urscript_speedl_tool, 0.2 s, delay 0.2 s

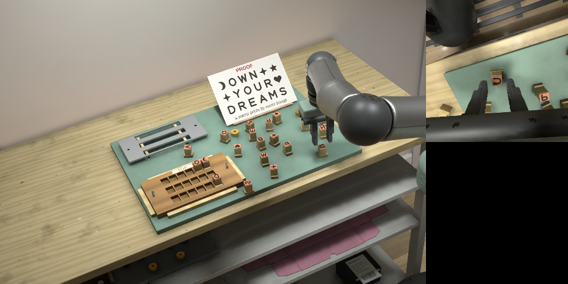R 173 1031 1300, 0 100 0, -98 0 -20, 30. Base. Camera 1107, -7 61 79, 99 12 0

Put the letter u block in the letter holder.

speedl(in_tool([0.001, 0.001, 0.067, 0.00, 0.00, 0.04]), a=5)
rq_move(186)
set_base([0.000, 0.000, 0.00])
